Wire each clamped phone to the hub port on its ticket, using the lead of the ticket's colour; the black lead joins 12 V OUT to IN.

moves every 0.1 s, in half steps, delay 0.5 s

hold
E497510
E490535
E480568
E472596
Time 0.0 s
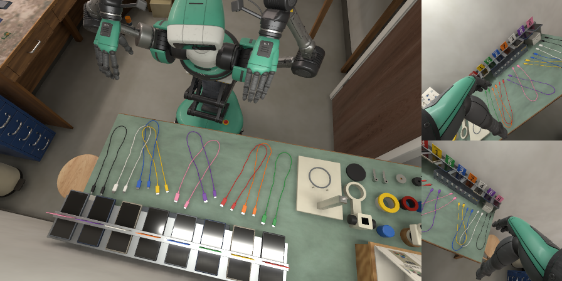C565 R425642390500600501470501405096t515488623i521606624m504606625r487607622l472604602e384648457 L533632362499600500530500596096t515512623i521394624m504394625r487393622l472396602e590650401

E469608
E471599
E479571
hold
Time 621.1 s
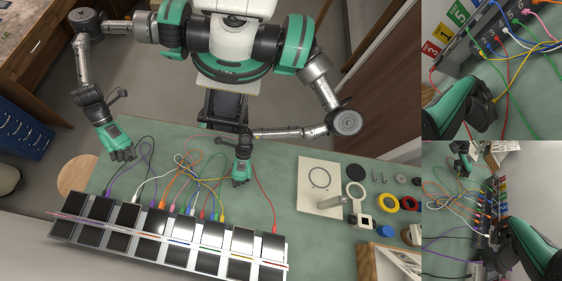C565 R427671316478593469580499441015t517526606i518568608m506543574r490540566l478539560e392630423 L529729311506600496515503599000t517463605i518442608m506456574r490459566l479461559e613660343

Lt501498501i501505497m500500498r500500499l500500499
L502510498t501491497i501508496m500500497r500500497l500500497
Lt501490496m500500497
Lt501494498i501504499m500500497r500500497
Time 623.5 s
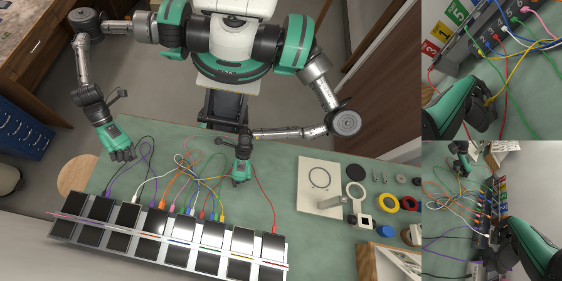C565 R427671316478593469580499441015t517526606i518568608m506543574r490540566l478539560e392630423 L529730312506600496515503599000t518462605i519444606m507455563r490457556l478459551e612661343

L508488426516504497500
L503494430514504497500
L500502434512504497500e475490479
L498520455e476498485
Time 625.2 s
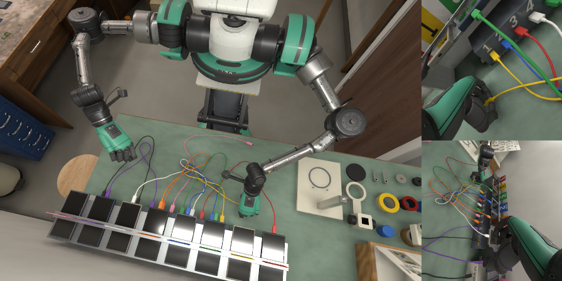C565 R427671316478593469580499441015t517526606i518568608m506543574r490540566l478539560e392630423 L535730283510599512520486597000t518462605i519444606m507455563r490457556l478458551e609654339

L499500496492500502500t500503500i499497500
L500500498490498500500t500507501i499493500m500501504r500501504l500501503
L500500500488498501500t499506501i499493501m500502507r500501503
Lt499504500m500502507r500502507l501502506
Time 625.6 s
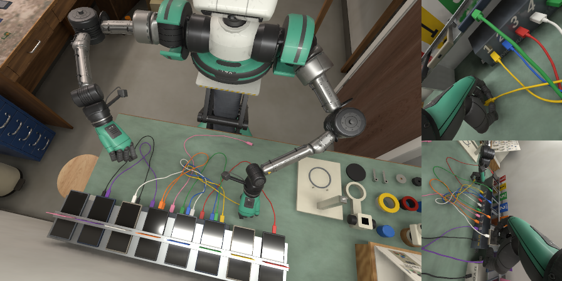C565 R427671316478593469580499441015t517526606i518568608m506543574r490540566l478539560e392630423 L535730282510599512520486597000t517464606i519444606m507455563r490457556l478458551e609654338

Lm500500506r500501504l501501504
Lt500501500m500499505
Lr500500502l500500502
hold
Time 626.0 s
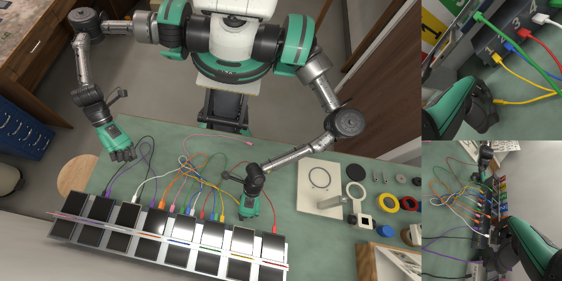C565 R427671316478593469580499441015t517526606i518568608m506543574r490540566l478539560e392630423 L535730281510599506519492598007t518469606i518438607m507456565r490458558l478459552e609655339

Lr500500502l500500502
Li499499501r500500502
hold
Ll501500501
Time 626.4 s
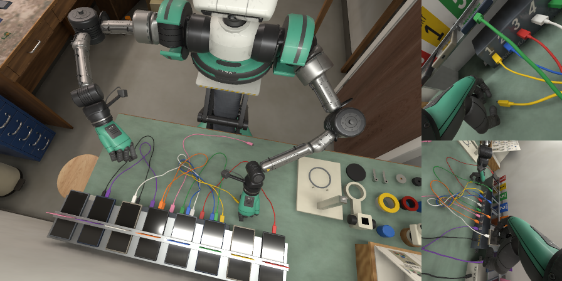C565 R427671316478593469580499441015t517526606i518568608m506543574r490540566l478539560e392630423 L535730281509599504519494598011t517471606i518435607m507457572r490459562l479461557e609655339

hold
L500494500
L500486500i500499501
L500478500
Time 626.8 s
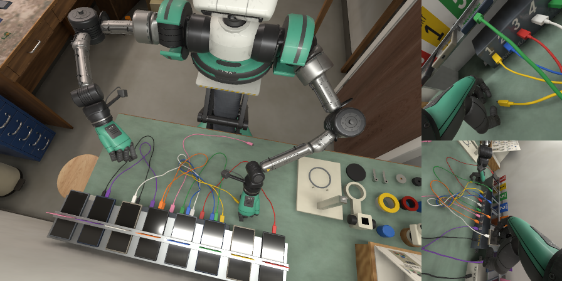C565 R427671316478593469580499441015t517526606i518568608m506543574r490540566l478539560e392630423 L535730281509599504519494598011t517472606i517435607m507456574r490459565l478461559e609655339

L500474500500502500500i500500499
L498478502498506500500
L495486507498512500500
L488492513498524500500
